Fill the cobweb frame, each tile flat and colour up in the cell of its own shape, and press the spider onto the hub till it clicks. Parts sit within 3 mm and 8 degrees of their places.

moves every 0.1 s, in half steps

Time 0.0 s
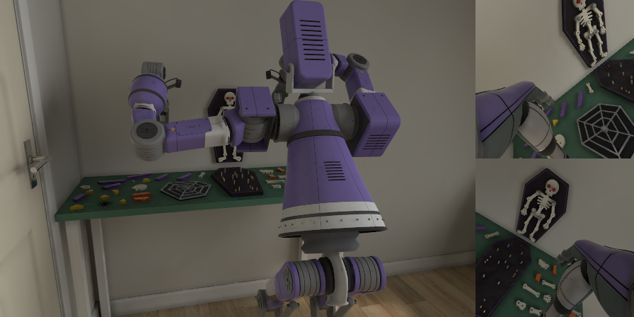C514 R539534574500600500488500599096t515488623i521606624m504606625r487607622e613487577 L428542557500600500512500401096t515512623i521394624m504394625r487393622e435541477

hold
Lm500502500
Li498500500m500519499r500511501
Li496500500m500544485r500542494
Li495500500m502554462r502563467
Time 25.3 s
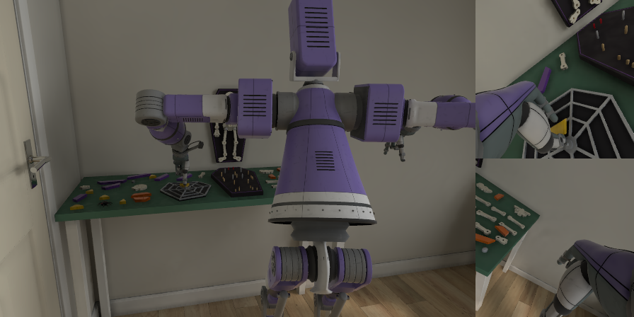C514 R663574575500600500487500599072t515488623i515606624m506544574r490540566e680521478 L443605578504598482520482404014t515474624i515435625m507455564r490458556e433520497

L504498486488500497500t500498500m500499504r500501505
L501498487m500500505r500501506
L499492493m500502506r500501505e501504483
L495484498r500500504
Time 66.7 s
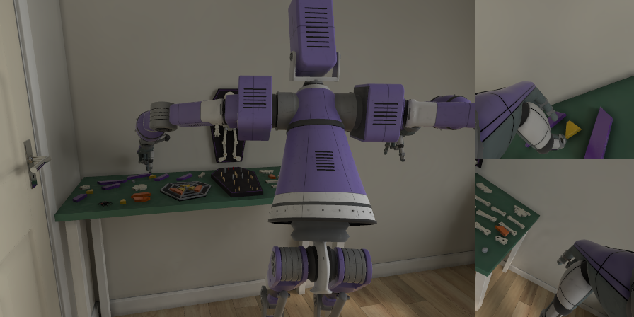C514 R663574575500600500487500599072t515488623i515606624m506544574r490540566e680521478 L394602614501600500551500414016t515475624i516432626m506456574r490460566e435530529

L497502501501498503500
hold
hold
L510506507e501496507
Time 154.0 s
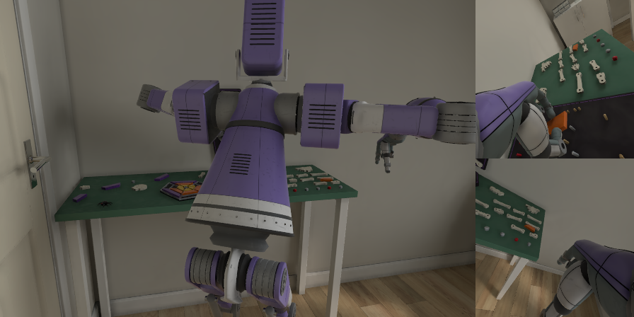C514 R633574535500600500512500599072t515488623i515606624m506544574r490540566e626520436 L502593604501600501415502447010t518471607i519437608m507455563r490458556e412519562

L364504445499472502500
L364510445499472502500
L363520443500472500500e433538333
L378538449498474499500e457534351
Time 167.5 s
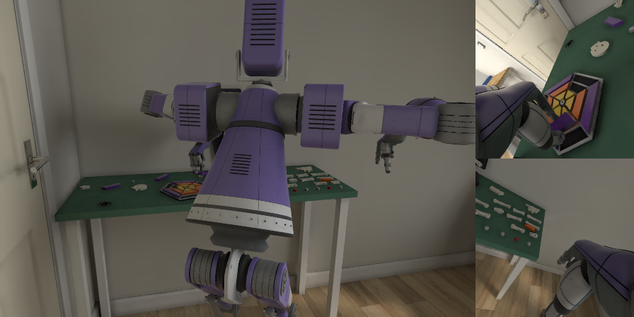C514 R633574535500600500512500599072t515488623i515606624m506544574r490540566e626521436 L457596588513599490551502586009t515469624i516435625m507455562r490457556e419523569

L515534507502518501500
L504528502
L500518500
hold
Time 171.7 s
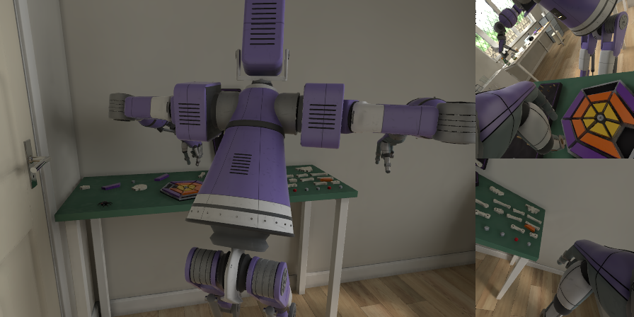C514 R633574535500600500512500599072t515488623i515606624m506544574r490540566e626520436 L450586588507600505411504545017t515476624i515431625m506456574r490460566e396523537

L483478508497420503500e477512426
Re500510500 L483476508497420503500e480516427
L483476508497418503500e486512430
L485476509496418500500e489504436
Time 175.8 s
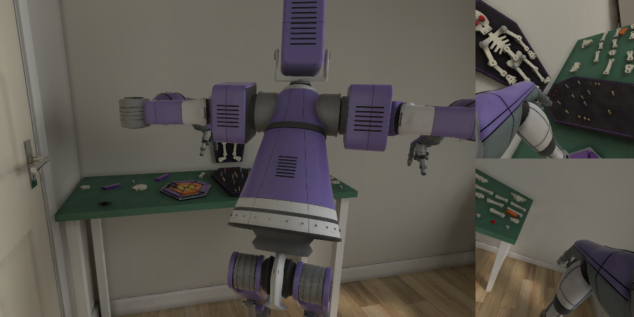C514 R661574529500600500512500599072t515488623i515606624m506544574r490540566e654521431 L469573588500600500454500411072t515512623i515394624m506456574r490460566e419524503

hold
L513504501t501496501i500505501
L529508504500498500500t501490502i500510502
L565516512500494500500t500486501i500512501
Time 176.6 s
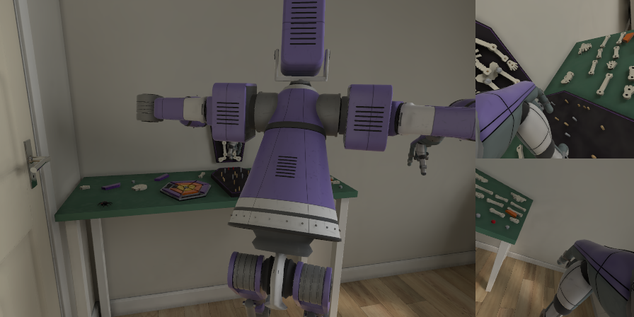C514 R661574529500600500512500599072t515488623i515606624m506544574r490540566e654521431 L496580593500600499461499408038t516491618i516419615m506456574r490460566e423523530

L640534521501488498500t501489489i501510493e585510652
L641534522503486499500t500494496i499498500e609512648
L641534524503486499500t500496498i500501499m500500499r500500499e626516634
L641536522500488500500i500503499m499500500r500500501e635522614
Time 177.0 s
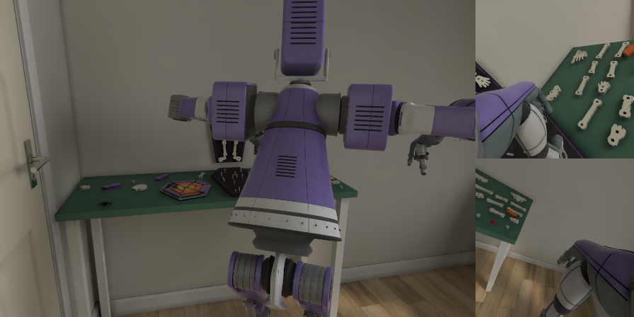C514 R661574529500600500512500599072t515488623i515606624m506544574r490540566e654521431 L529589598500600500472499404025t516481607i516425608m506456574r490460565e445526561

L642534520500488500500t501496499i501502499m499500500r500500501e644526594
L642520520501488498500t500499500i500501500m500500501e648524571
L642510520501488498500t500498499i500503499m501500499r500500499e652518553
L643502523501488498500t500496499i501507498m501500497r500500497e650514537
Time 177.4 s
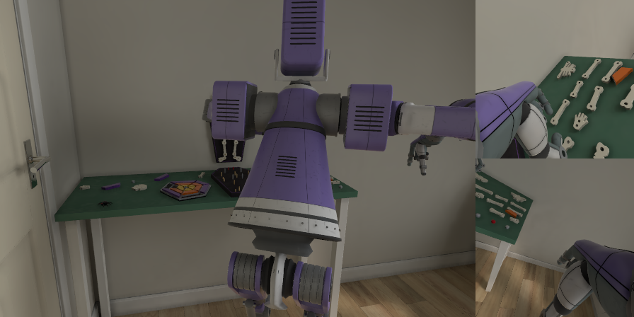C514 R661574529500600500512500599072t515488623i515606624m506544574r490540566e654521431 L556593603500600499479499402022t516478606i517428607m506456574r490460566e476530578

L641500522503488499500t500501500i500502500m500501500r499500500e651514520
L640508520502488501500t501500500i500500501m500500501r500500501e650516504
L638520521500488500500i500498501e646520487
L625540519501490498500e637528474
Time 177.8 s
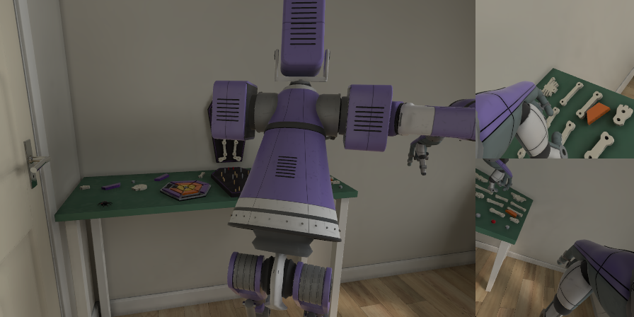C514 R661574529500600500512500599072t515488623i515606624m506544574r490540566e654521431 L589596608499600499490499401019t517477606i517430608m506456574r490460566e508534580

L598556516503492499500i500499500
L561556510
L531546505
L507526503501500498500
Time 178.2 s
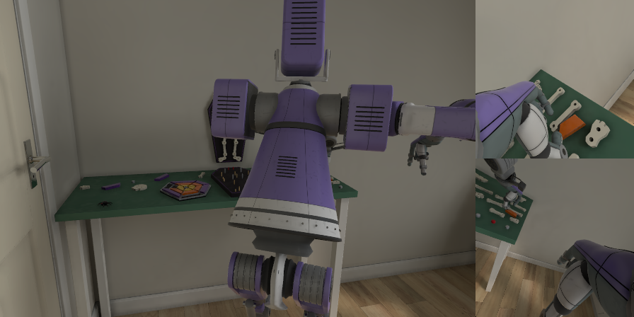C514 R661574529500600500512500599072t515488623i515606624m506544574r490540566e654521431 L601606610499600500493500400019t517477606i517429608m506456574r490460566e526540574

hold
hold
hold
L511506500
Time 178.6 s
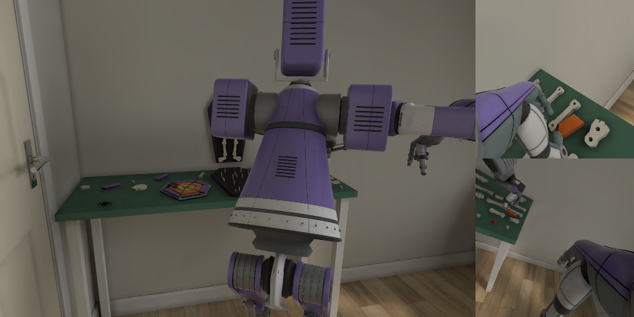C514 R661574529500600500512500599072t515488623i515606624m506544574r490540566e654521431 L601607610500600500493500400019t517477606i517429608m506456574r490460566e526541573

L521512498
L520518496e520522485
L512520499501498498500e513526486
L504522500e508524488
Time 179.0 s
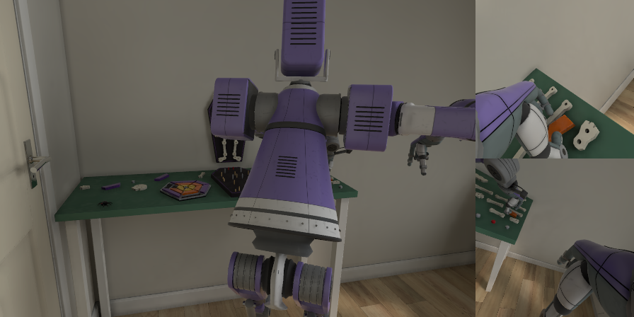C514 R661574529500600500512500599072t515488623i515606624m506544574r490540566e654521431 L604611610500600500494500400019t517477606i517429608m506456574r490460566e529545571

L502516501t500498500i500503500e503516493
L501512498t500496500i500505500e502512496
hold
L500502500t500497500i500505500
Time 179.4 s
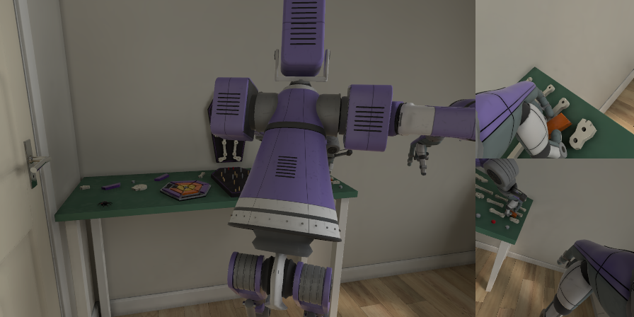C514 R661574529500600500512500599072t515488623i515606624m506544574r490540566e654521431 L604613610500600500494500400014t517474606i517434608m506456574r490460566e530547569

Li500505500
Lt500498500i500505500
Lt500497500i500505500
Lt500500501i500501500
L500500500t500498499i500503498m500500499r500500499
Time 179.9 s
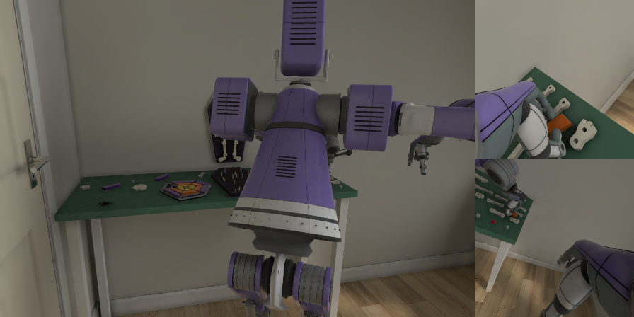C514 R661574529500600500512500599072t515488623i515606624m506544574r490540566e654521431 L604613610501600500494500400010t517472607i518438608m506456574r490460566e530547569

L500494500t501495498i501506497m500500497r500500497
L500482500t501493496i502507496m500500497
L500468500m500500497r500500497
L500464500t500492496i502509496m500500497r500500497
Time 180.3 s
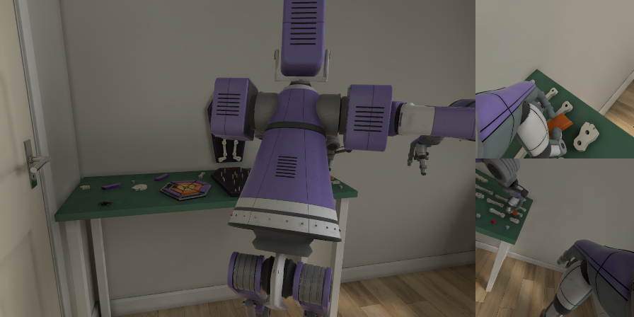C514 R661574529500600500512500599072t515488623i515606624m506544574r490540566e654521431 L604608610501600500494500400009t518471607i519437608m506456570r490460562e529546570

L500476500i501510496m500500497r500500497
Lm500500497r500500497
hold
Lm500500497r500499497
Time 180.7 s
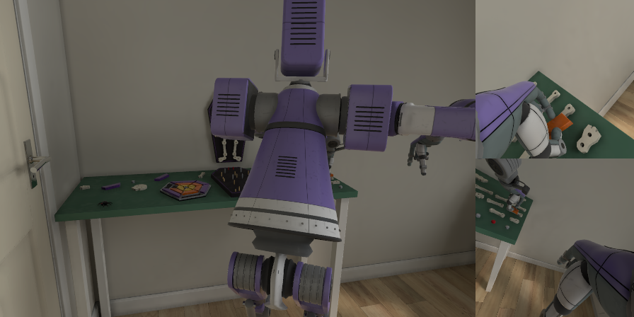C514 R661574529500600500512500599072t515488623i515606624m506544574r490540566e654521431 L604606610501600500494500400009t518471607i518437609m507456567r490459559e529545571

L500496500
L500476500m500500497
L497456501m500499498r500499499
L491446500500504500500
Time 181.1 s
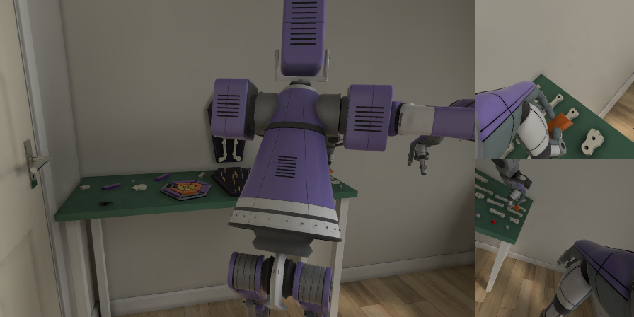C514 R661574529500600500512500599072t515488623i515606624m506544574r490540566e654521431 L604601610501600500494500400009t518471607i518437609m507456564r490458557e528543572

L477450496499508502500
L443462490499516502500e426476532
L407476482500526500500e382482539
L380490479500534500500e348490530
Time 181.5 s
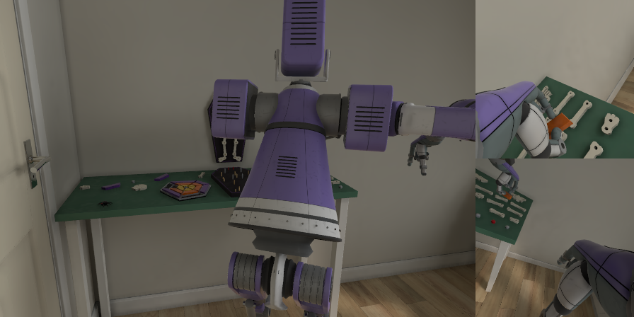C514 R661574529500600500512500599072t515488623i515606624m506544574r490540566e654521431 L590593607500600501479501402010t518471607i518437609m507455563r490458556e513538578

L364498476499538502500e333492515
L360502474497540501500e331490496
L358502473497540501500e331486476
L360502474497540501500e337482457
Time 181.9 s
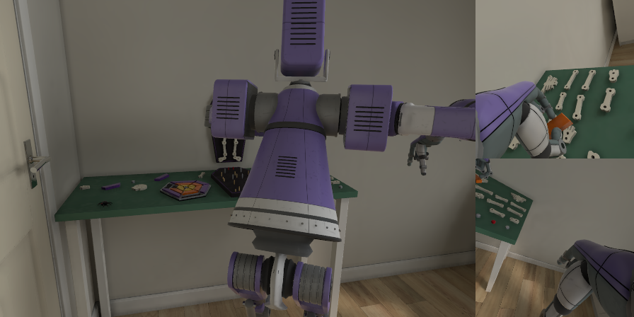C514 R661574529500600500512500599072t515488623i515606624m506544574r490540566e654521431 L561592602500600501452501412010t518471607i518437609m507455563r490458556e477536578

L356502474497540501500e337476437
L357502472498540499500e346472419
L361502472498540499500e363470405
L358502473499540502500e377466394
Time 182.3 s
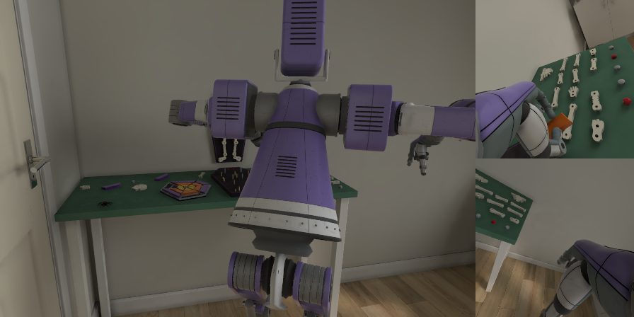C514 R661574529500600500512500599072t515488623i515606624m506544574r490540566e654521431 L530593596500600500428500430010t518471607i518437609m507455563r490458556e445530561

L359500476499540502500
L364502476498540499500
L363502478498538499500
L363502478499538502500
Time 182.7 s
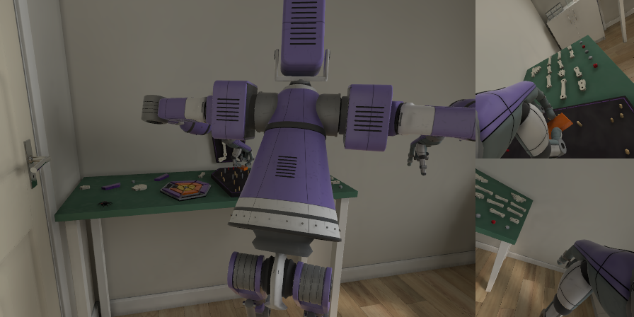C514 R661574529500600500512500599072t515488623i515606624m506544574r490540566e654521431 L502593590500600501412500453010t518471607i518437609m507455563r490458556e426525537

L363502478499538502500
L361500477498540499500
L359500476498540499500
L358500475500542500500e486500452
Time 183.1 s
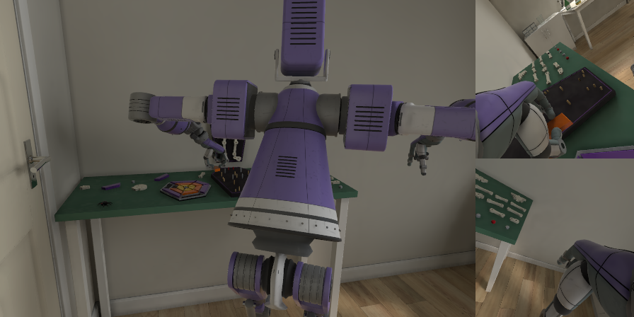C514 R661574529500600500512500599072t515488623i515606624m506544574r490540566e654521431 L473593585500600501402501480010t518471607i518437609m507455563r490458556e420522520

L358502475499542502500e492506468
L359508476497540501500
L358518475497540501500
L374536478499536502500
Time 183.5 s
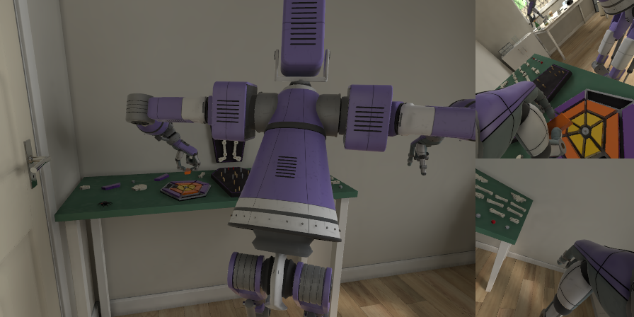C514 R661574529500600500512500599072t515488623i515606624m506544574r490540566e654521431 L444595579501600501400501509010t518471607i518437609m507455563r490458556e420523516

L394552483499530502500
L429552488498520504500
L463544494498510504500
L486528498
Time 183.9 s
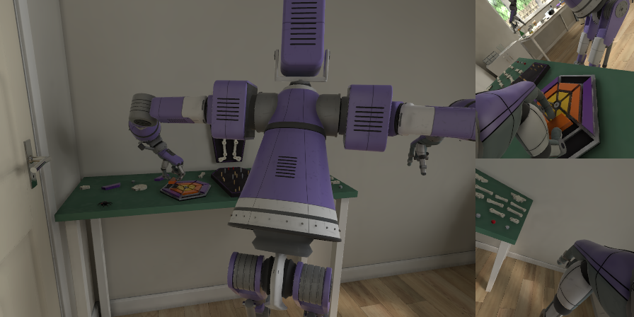C514 R661574529500600500512500599072t515488623i515606624m506544574r490540566e654521431 L431605577501600501402500521010t518471607i518437609m507455563r490458556e421524522

L496512500499502502500t499492496r499499499
hold
hold
L498508499498498499500
